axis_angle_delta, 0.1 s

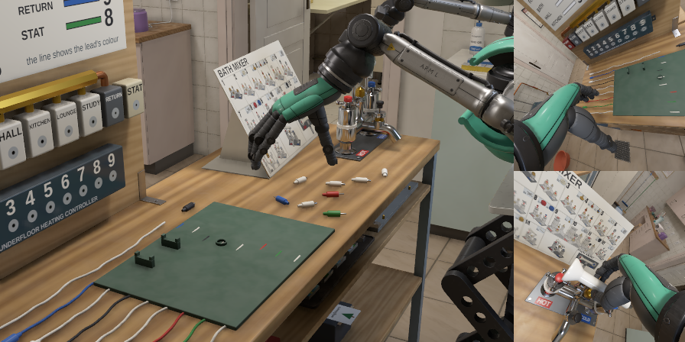R 524 -346 222, 0 0 -100, 100 -6 0, 17, tips 15 31 124, 24 64 125, 7 64 125, -10 42 56, -22 42 51. L 312 493 273, 1 0 -100, -88 -47 -1, 96, tips 15 12 123, 21 -106 124, 4 -106 125, -13 -107 122, -28 -104 102. Base. Camera -128 1410 648, 45 -81 -36, -88 -48 0

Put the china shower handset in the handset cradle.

right position: 0.0 0.0 -1.0; gripper: 0.2; thumb: 0.3 2.7 -1.1; index: -0.2 -1.4 -0.5; middle: -0.1 -1.3 -0.6; ring: 0.0 -0.1 0.1; little: 0.0 0.0 0.0
left position: 0.0 0.0 0.0
base: 0.0 0.0 0.0
